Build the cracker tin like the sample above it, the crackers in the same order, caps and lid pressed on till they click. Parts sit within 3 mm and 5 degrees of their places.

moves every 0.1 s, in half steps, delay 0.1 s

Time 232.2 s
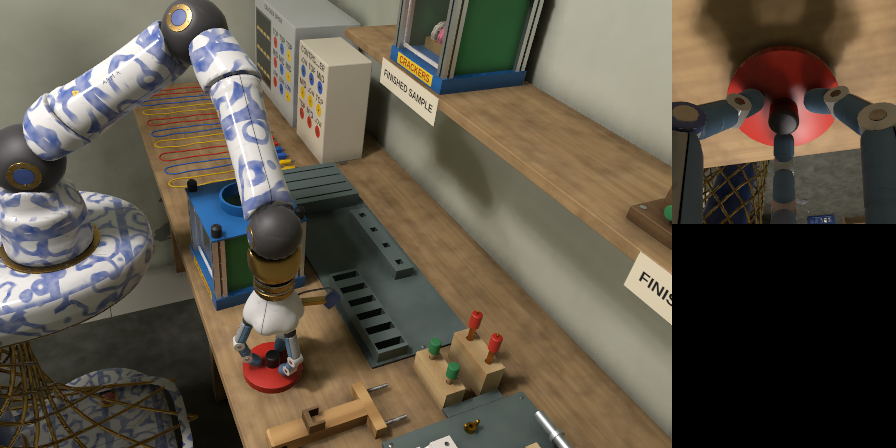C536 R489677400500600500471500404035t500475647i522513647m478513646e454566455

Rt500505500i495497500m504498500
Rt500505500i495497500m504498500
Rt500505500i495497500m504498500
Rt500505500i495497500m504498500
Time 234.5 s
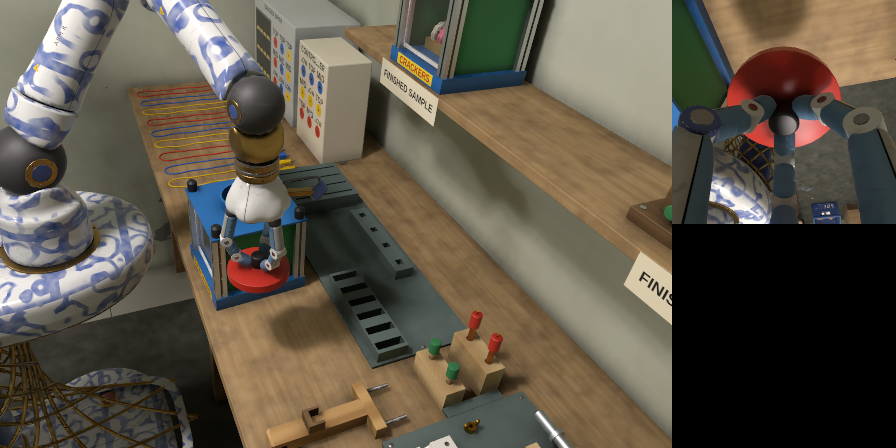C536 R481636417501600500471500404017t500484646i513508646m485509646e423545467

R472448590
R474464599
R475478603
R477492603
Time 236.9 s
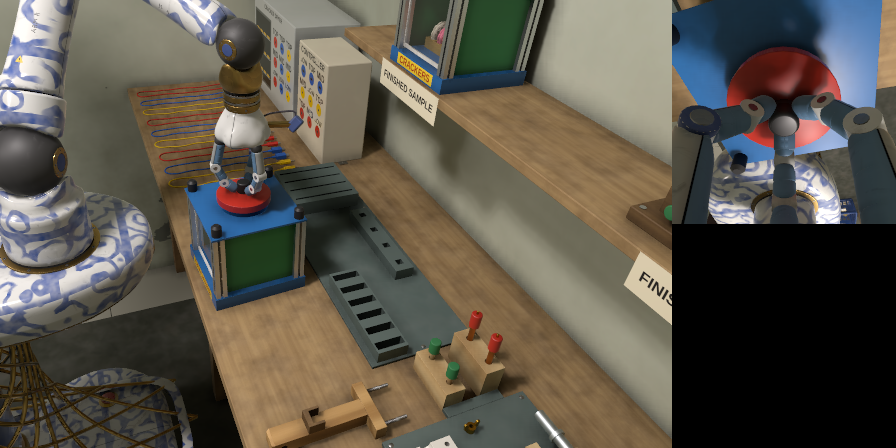C536 R470634460500600500471500404017t500484646i513508646m485509646e397547487

R500530500
R498536500498500502500
hold
hold
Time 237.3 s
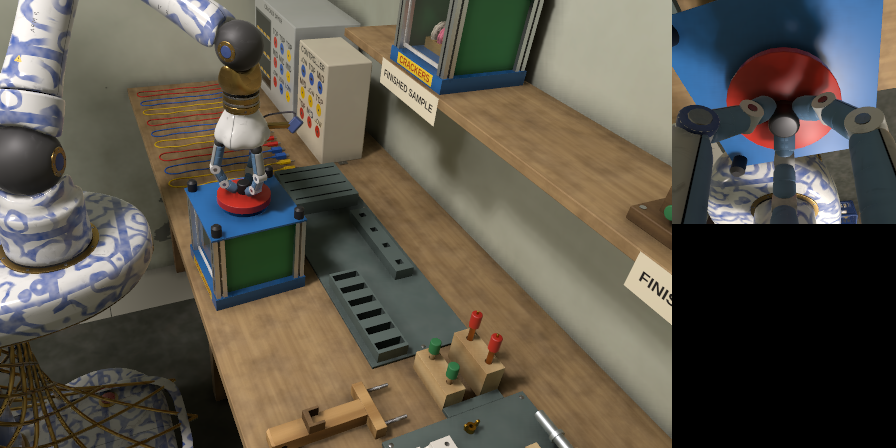C536 R470635460501600500471501404017t500484645i513508645m485509645e398547487

R498536500
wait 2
R498526500t500510496i487492493m513492494
R498518500t500501500i499500500m501500500
R498510500t500499500i501500500m499500500
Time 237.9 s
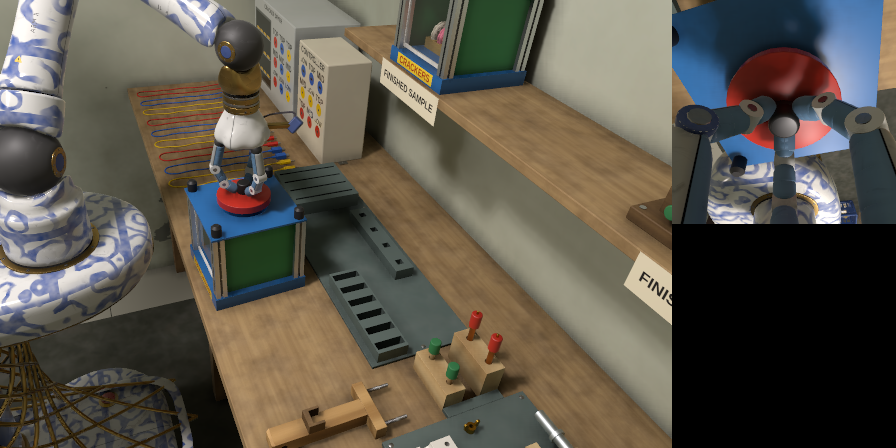C536 R470635460501600500472501404017t500484645i513508645m485509645e397547487

R498502500t500498500i501501500m499501500
R500500500t500498500i501501500m499501500
R500500500t500498500i502501500m498501500
R500496500t500492501i508505501m493504501
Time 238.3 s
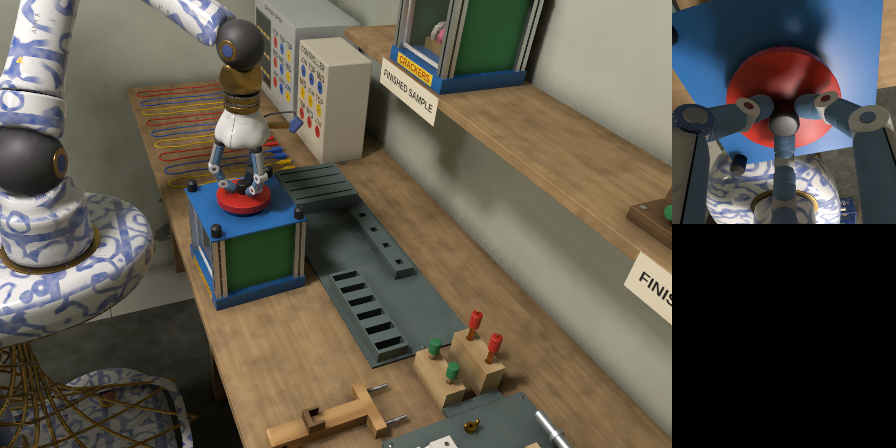C536 R470634460500600500471500404022t500482645i516509645m483511645e397547487

R500490500t500491501i509505501
Ri506503501m495502501
hold
hold
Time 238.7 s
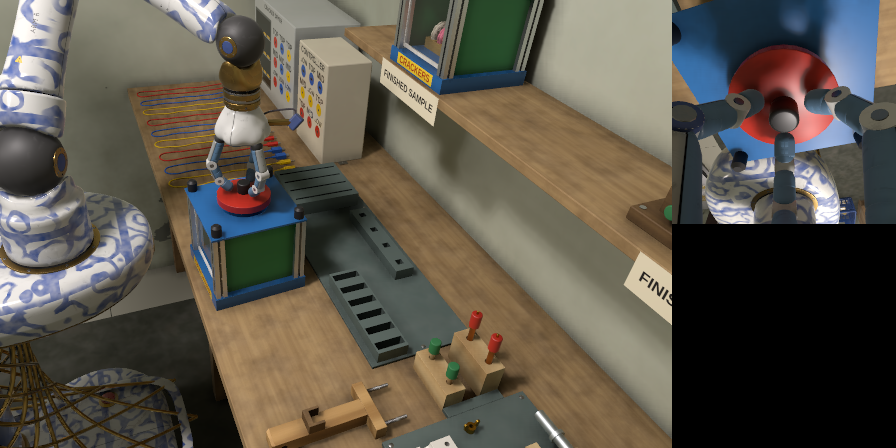C536 R470633460500600500471500404038t500473646i523514646m477514646e397547487

hold
R500480500
R498460500
R493450496
R483450492
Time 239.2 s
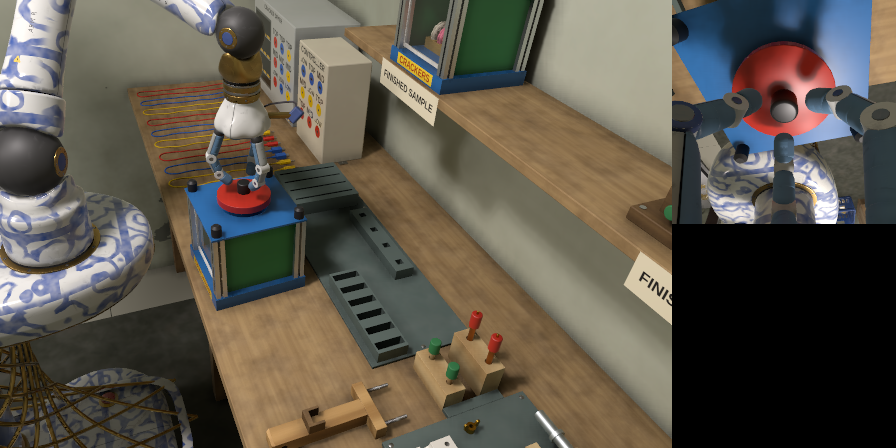C536 R470629460500600499471499404039t500472646i524514646m476514646e395546487

R463460482
R444470475
R435478471
R435482471
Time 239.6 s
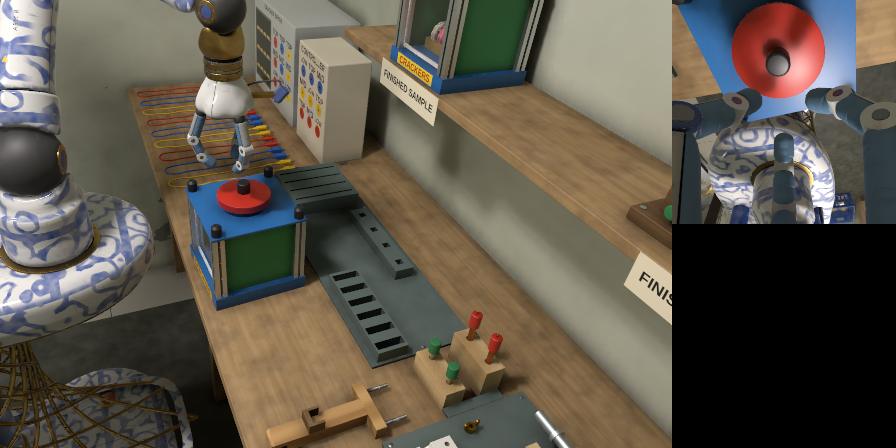C536 R462619457501600500472500404039t500472646i524514646m476514646e386546486

R444484475
R461488481
R480494489
hold
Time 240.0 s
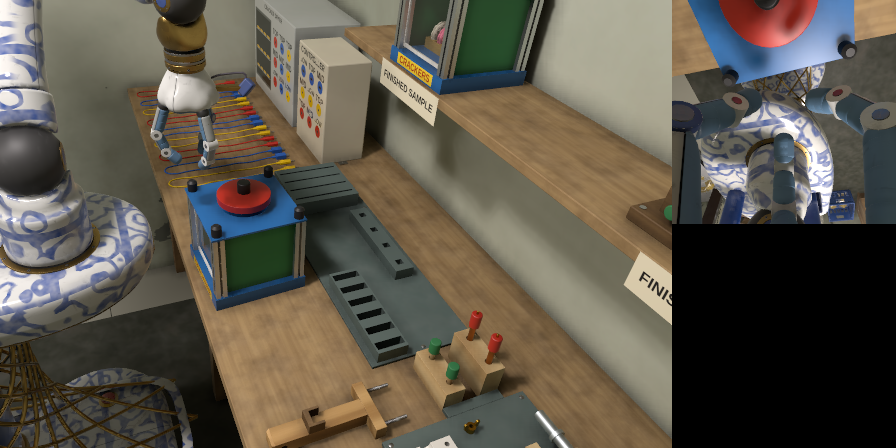C536 R450616452501600500472500404039t500472646i524514646m476514646e377548488

hold
R500502500
hold
R500500500
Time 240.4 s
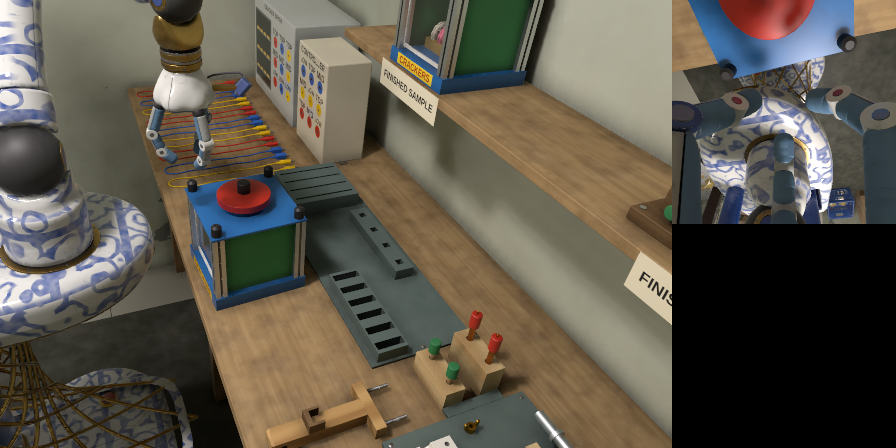C536 R449616451500600499472499404039t500472646i524514646m476514646e377548489

hold
hold
hold
hold
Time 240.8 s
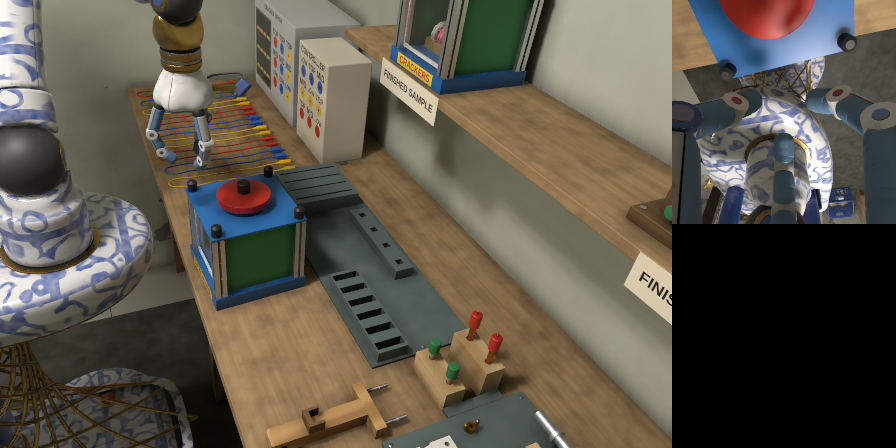C536 R449616451500600499471499404039t500472646i524514646m476514646e377548489

hold
hold
hold
hold
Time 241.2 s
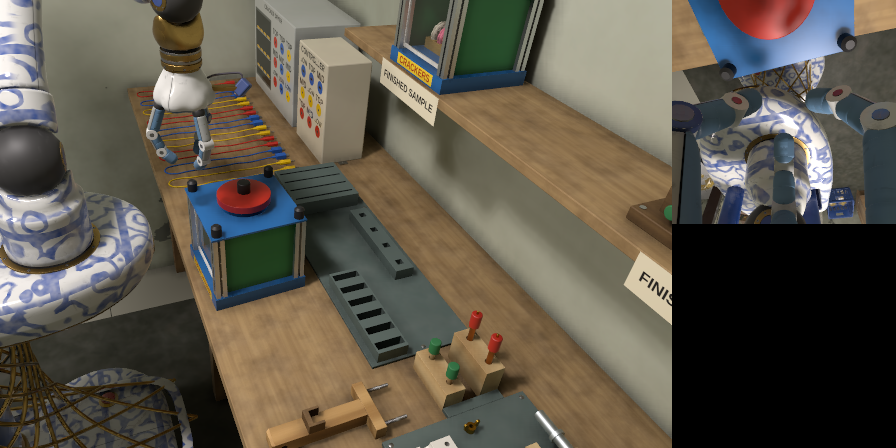C536 R449616451500600499471499404039t500472646i524514646m476514646e377548489

done
